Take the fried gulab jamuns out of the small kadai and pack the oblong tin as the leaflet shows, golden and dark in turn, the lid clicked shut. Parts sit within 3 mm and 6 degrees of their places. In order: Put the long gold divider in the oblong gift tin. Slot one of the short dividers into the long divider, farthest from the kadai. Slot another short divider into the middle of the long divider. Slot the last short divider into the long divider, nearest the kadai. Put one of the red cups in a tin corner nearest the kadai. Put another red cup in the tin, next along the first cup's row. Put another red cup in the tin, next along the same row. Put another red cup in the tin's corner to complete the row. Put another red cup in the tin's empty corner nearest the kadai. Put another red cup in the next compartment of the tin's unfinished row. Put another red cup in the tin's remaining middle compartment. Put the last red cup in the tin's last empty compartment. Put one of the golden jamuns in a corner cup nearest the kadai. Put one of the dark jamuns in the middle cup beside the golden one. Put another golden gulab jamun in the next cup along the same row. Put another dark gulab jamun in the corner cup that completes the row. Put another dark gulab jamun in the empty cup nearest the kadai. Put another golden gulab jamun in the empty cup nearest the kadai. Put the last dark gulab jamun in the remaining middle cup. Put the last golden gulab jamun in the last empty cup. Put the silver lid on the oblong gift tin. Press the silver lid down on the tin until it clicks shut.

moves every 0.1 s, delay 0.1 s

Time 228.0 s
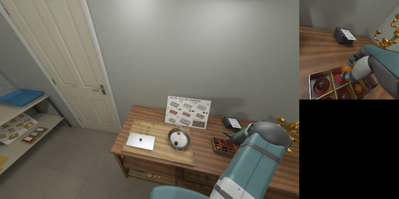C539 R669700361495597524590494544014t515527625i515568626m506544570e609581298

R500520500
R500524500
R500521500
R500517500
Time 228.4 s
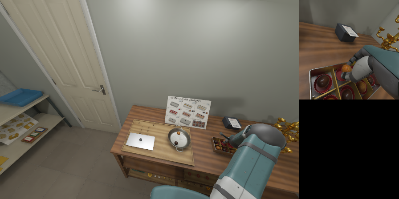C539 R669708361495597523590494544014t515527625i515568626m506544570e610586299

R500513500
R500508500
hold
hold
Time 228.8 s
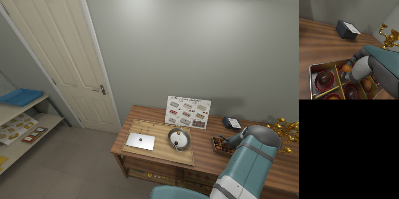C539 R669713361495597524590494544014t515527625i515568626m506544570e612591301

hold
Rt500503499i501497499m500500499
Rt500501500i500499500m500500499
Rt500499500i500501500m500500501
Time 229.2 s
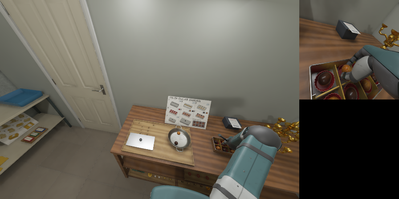C539 R669713361495597524590494544014t515527625i515568625m506544570e612591301

Rt500497500i500503500m500500501
Rt500497500i500503500
hold
R500498500
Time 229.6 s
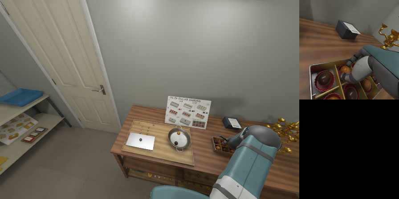C539 R670713361495597524590494544018t515524625i515570625m506544570e612591301

R500490500
R499479500t500499500
R494468500i500499500m500500502
R486462500499498500500
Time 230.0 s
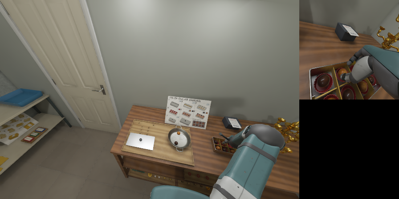C539 R669707361495597524590493544020t515523625i515571626m506544570e611587300

R468468500498495500500t500500499m500500502
R449478500497491501500m500500502
R437489501496489501500t500501500
R433496502496488500500m500500502
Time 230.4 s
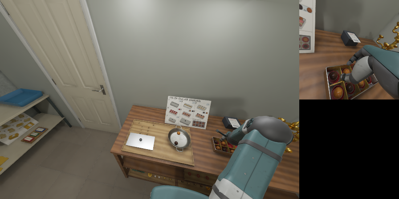C539 R654695361493598521585495552019t515523624i515571626m507544573e603573298

R431500502497487500500
R430501502497486501500
R429501502496485501500
R429500502496485500500
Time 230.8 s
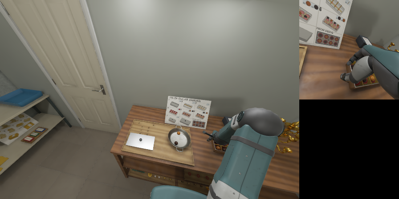C539 R625694361491599514574497568018t515524625i515571626m507544574e591565299

R429500502497484500500
R428501503497483500500
R428501503496483500500
R430501502497482500500
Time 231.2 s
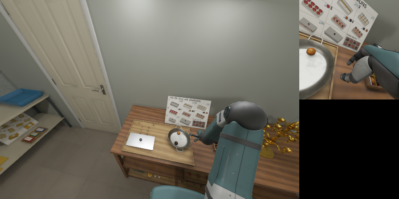C539 R597694361489599507556500583018t515524625i515571626m507544574e579561302

R435503502497483500500
R443505502498485500500
R453506502498488500500
R464506501499491500500
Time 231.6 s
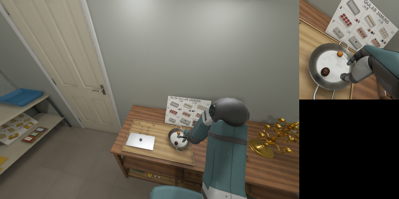C539 R573696360489599501535503593018t515524625i515571626m507544574e567559305

R478504501499495500500
hold
hold
hold
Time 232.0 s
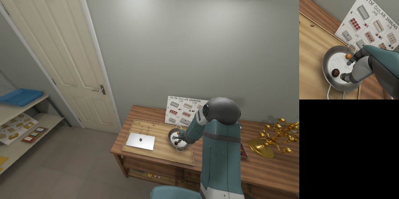C539 R566697361489599499529504595018t515524625i515571626m507544574e562560306

R499500500500500500500
hold
R498505501t500498500i500502500
R495513502500499500500
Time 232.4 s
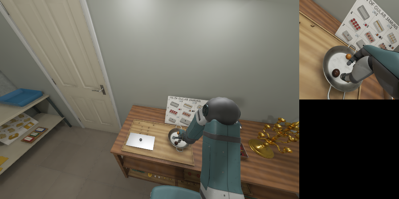C539 R565697361489599499529504596018t515524625i515571626m507544574e562560306

R493521503500498500500i500501500
R495524503
R498524502
R499521500
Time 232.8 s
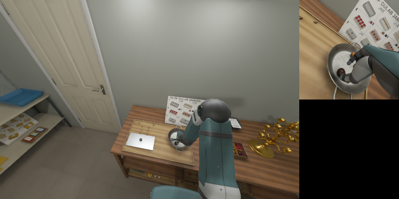C539 R563706362489599499527504596021t515522625i515572626m507544574e562566312

R500517500
R500514500
R500509500
R500504500
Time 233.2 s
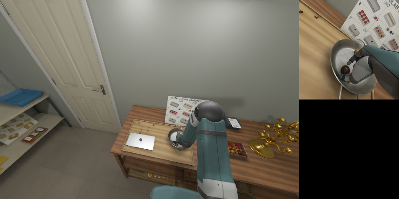C539 R563713362489599499527504596021t515522625i515572626m507544574e562573317

hold
hold
Rt501506500i500494500
hold
Rt500506500i500494500
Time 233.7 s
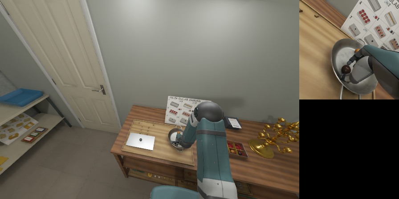C539 R563713362489599499528504596020t515523625i515571626m507544574e562574318

Rt500501499i500498499
Rt500504499i500495499m500500498
Ri500496499m500500497
R500498500t500505499i500496499
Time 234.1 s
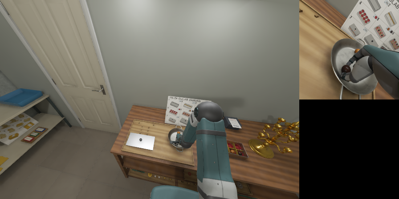C539 R563713362489599499528504596015t515525624i515568625m507544574e562574318

R500489500m500500497
R501479500
R505468499500501500500
R512462498500503500500
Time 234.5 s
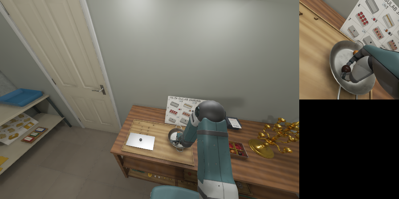C539 R563709362489599499528504596014t515526624i515567625m507544570e562570315

R532468498500508500500
R552481498500512500500
R565492498500515500500
R570497497501516500500
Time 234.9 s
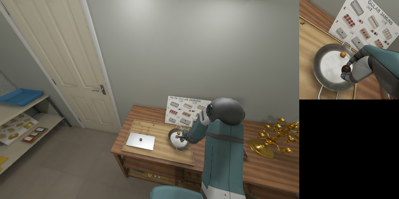C539 R576696361489599501538504593014t515526624i515567625m507544570e567560306

R571500495501516499500
R572500495501515499500
R572501495500514499500
R573501495500514499500
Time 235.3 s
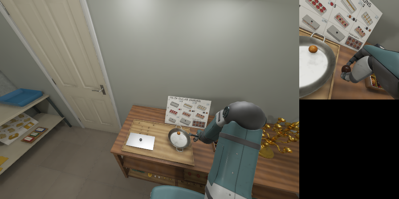C539 R604695360490599504558503582014t515526624i515567625m507544570e580562302

R572501495500513499500
R572500495501512499500
R572500495501512499500
R572501494501511499500
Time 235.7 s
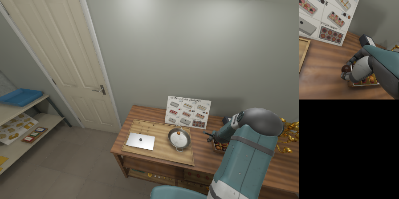C539 R633695359491599506572502569014t515526624i515567625m507544570e593566299

R571501494500510499500
R569501495500509499500
R563505495501508498500
R555509496501507498500
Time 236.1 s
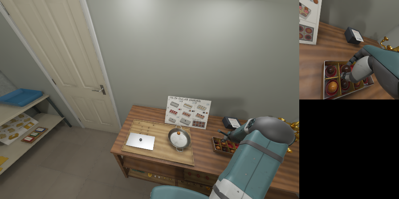C539 R662696358492599508582502558014t515526624i515567625m507544570e605574297

R543511496501505499500
R532511497500503499500
R517508498500502499500
R507503499
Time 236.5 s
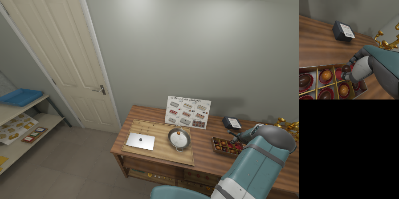C539 R680700357494599509586501551014t515526624i515567625m507544570e613584296

hold
hold
R500510500
R499520500
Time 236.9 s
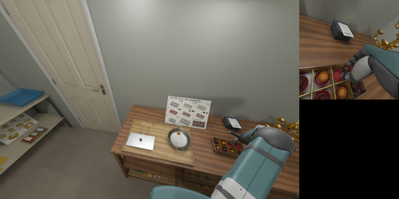C539 R682700357494599509586500551014t515526624i515567625m507544570e614586296

R499524500
R500522500
R500518500500500499500
R500514500
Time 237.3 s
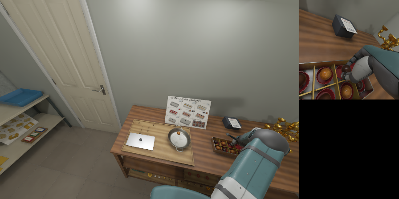C539 R682709357494599509586500551014t515526624i515567625m507544570e616592297

R499508500
R499503500500500500500t499504499i501496499m500500499
hold
hold
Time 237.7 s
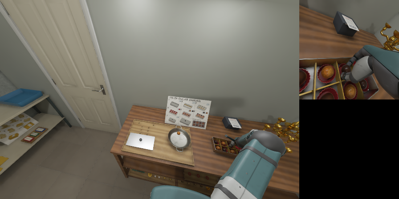C539 R682713357495599509586500551014t515526624i515567625m507544570e616595298

Rt500502500i500498500
Rt501500500i499500500m500500501
R500494500t501498500i500502500
R500484500
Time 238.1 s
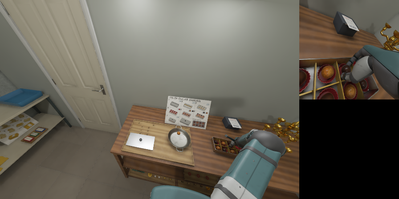C539 R682713357495599509586500551015t514526624i515568625m507544569e616595298

R497472501i500501500
R491462502500499500500m500500501
R475462506501496499500m500500502
R455472511501493498500
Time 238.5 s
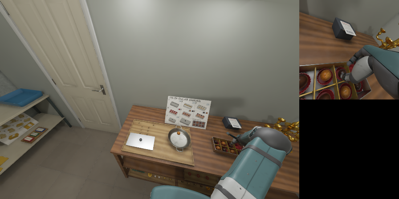C539 R680702357495599510586499551017t515524624i515569625m507544570e613586296

R440485516502491498500m499500502
R433494518502490498500m499500502
R431499519503489498500
R430501519503488498500m500500502
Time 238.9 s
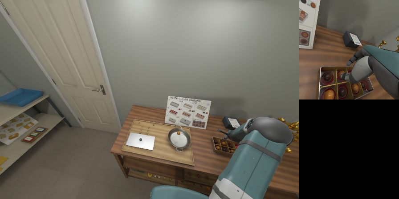C539 R658694363497599512579495561017t515524624i515569625m506544573e602573298

R429501519503487498500
R429500520503487498500
R429501520503486498500
R429501520504486498500
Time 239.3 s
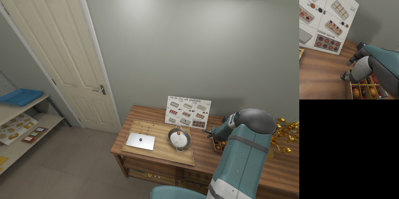C539 R629694370499599516566489574017t515524624i515570625m506543574e591568303

R429501519504486499500
R430500519504486499500
R433501519504486499500
R439504517503487500500
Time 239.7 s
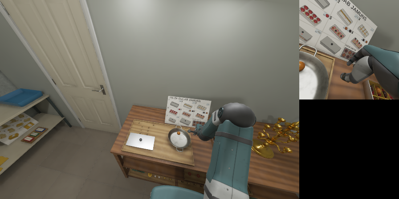C539 R601694377498598521550483585017t515524624i515570625m506543574e578567309

R448506514503490500500
R459508511502492500500
R472507507501494500500
R486503504
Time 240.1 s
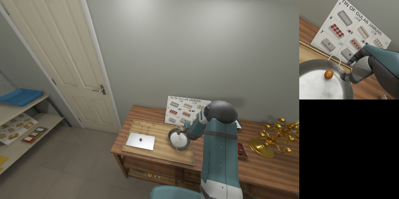C539 R580697383495597524536479591017t515524624i515570625m506543574e569569314

hold
hold
hold
R496509502t500497500i500503500
